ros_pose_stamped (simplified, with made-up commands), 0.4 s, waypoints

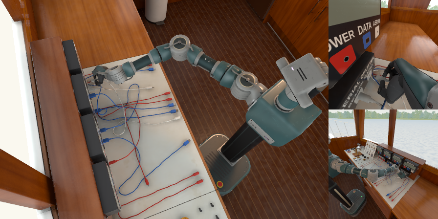R 490 -750 882, 48 -20 -85, -36 -93 1, 2, tips 18 34 106, 18 57 108, 7 45 63, -10 43 56, -22 42 51. Base. Camera 745 -9 1985, -35 -30 -89, -76 64 8
pose: {position: {x: 0.4900, y: -0.7496, z: 0.8823}, orientation: {x: 0.946, y: -0.178, z: 0.265, w: 0.055}}
gripper: {position: 0.0022}
thumb: {thumb_x: 0.0178, thumb_y: 0.0338, thumb_z: 0.1062}
index: {index_x: 0.0184, index_y: 0.0572, index_z: 0.1079}
middle: {middle_x: 0.0067, middle_y: 0.0447, middle_z: 0.0629}
ring: {ring_x: -0.0100, ring_y: 0.0430, ring_z: 0.0560}
little: {little_x: -0.0218, little_y: 0.0415, little_z: 0.0511}
base: {forward: 0.0000, left: 0.0000, turn_left: 0.000}

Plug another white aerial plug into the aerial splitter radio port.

pose: {position: {x: 0.4973, y: -0.7532, z: 0.8804}, orientation: {x: 0.949, y: -0.166, z: 0.265, w: 0.051}}
gripper: {position: 0.0002}
thumb: {thumb_x: 0.0181, thumb_y: 0.0370, thumb_z: 0.1041}
index: {index_x: 0.0194, index_y: 0.0519, index_z: 0.1049}
middle: {middle_x: 0.0067, middle_y: 0.0445, middle_z: 0.0635}
ring: {ring_x: -0.0101, ring_y: 0.0433, ring_z: 0.0557}
little: {little_x: -0.0211, little_y: 0.0407, little_z: 0.0519}
base: {forward: 0.0001, left: 0.0000, turn_left: 0.000}
